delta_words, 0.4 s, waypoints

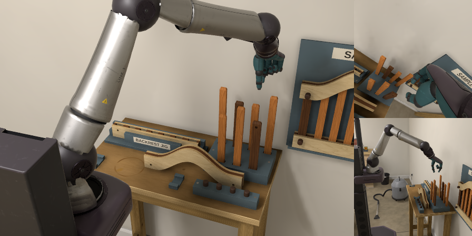R 234 592 1112, -1 100 0, 38 1 93, 14, tips 15 26 124, 15 67 125, 6 43 74, -10 40 66, -21 39 60. Base. Camera 1761, -1 54 84, 100 2 0

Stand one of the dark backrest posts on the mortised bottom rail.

R down 160 tipaway 0 open 1t500500500i500500500m500500500r500500500l500500500
